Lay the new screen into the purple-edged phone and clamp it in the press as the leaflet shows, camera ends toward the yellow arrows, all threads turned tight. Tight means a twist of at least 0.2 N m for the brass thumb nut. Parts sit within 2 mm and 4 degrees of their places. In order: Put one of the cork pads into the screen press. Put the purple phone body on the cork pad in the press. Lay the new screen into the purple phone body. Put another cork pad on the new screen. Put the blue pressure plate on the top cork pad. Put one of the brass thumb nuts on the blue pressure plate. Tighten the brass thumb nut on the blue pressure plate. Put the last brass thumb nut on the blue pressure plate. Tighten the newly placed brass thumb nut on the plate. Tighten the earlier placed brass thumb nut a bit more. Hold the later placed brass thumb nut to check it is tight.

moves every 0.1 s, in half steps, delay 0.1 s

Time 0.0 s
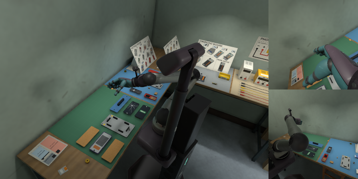C538 R475668453422543454454511588096t515488623i521606624m504606625r487607622l472604602e608660489

hold
Rm500498500
Ri498500500m500481499r500489501l500498501
Ri496500500m500456485r500458494l502476507
Ri495500500m502445462r502437467l506446496
Rm502460457r503450448l507440468
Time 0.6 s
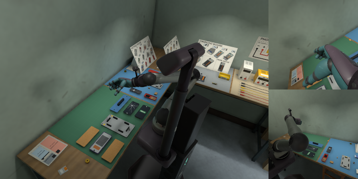C538 R475668453422543454454511588080t515488623i517606624m504560608r488561613l474576609e608660489

Ri498500500m502483470l505463455
Rl501489465
Rm500499494l500500486
Rm500500495r500501495l500501494
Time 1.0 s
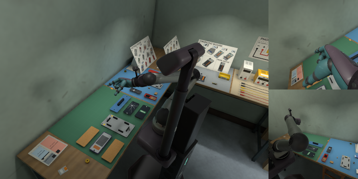C538 R475668453422543454454511588072t515488623i515605624m506543578r490539571l478538563e608660489

B495499505
Rr500500498 B483498516
Rr500500499 B468496531
B455494543
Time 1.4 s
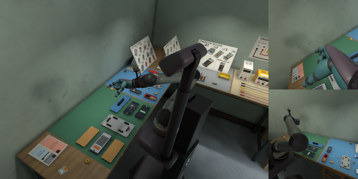C538 R478669444425543450450512586072t515488623i515606624m506543574r490540567l479539560e610660486

B448492551
B446491553
R500500503 B450492549
B459494540
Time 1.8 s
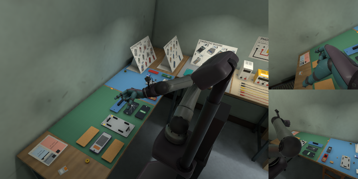C538 R495668417433542439437511577072t515488623i515606624m506543574r490540566l479539560e618660479

B472496528
B487498513
hold
hold
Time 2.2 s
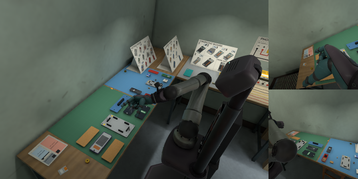C538 R502668409436542436433511574072t515488623i515606624m506543574r490540566l479539560e621660477

R499500498
hold
hold
hold
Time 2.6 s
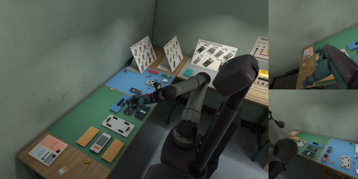C538 R501668409436542436433511574072t515488623i515606624m506543574r490540566l479539560e621660477

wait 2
R497500500
R488498501498500501500
R478498504496500501500e482496506
R467500506493500500500e470494510
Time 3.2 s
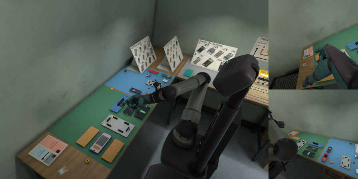C538 R500668409436542436433511574072t515488623i515606624m506543574r490540566l479539560e620660477

R456502507491502501500e462492513
R445504510490502503500e452488512
R434508511490502503500e444486511
R424516511490502503500e434484511
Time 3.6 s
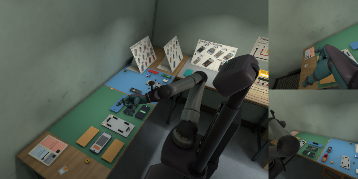C538 R492669410436538434433515573072t515488623i515606624m506543574r490540566l479539560e613658479

R415522509490502503500
R408532510490502503500
R403540506491500501500
R399552504e404476498
